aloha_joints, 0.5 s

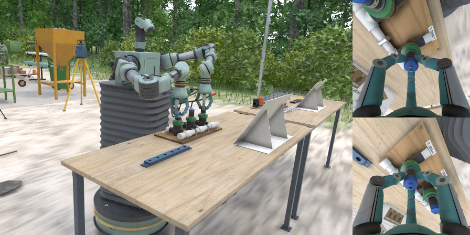R joints 75 42 -70 130 -142 133 119, 376 -174 136, 0 0 -100, -14 99 0, 28, tips 0 -23 146, 19 10 145, -19 11 146. L joints 110 22 -116 110 -101 79 -135, 446 75 137, 0 0 -100, -97 25 0, 29, tips 0 22 146, 19 -11 146, -20 -12 146. Torso joints 347. Base. Camera 922 -1572 484, -36 90 -24, 92 38 6
[1.923, 0.377, -2.030, 1.922, -1.757, 1.380, -2.356, 0.20, 0.000, 0.022, 0.146, 0.019, -0.011, 0.146, -0.020, -0.012, 0.146, 1.302, 0.729, -1.213, 2.275, -2.472, 2.321, 2.081, 0.20, 0.000, -0.023, 0.146, 0.019, 0.010, 0.145, -0.019, 0.011, 0.146, 0.347, 0.000, 0.000, 0.000]

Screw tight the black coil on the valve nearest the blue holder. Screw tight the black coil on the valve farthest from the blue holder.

[1.886, 0.394, -1.978, 1.917, -1.797, 1.439, -1.335, 0.30, 0.000, 0.028, 0.146, 0.025, -0.014, 0.146, -0.025, -0.015, 0.146, 1.450, 0.757, -1.403, 2.274, -2.299, 2.092, 1.184, 0.30, 0.000, -0.029, 0.146, 0.025, 0.013, 0.146, -0.026, 0.014, 0.146, 0.347, 0.000, 0.000, 0.000]
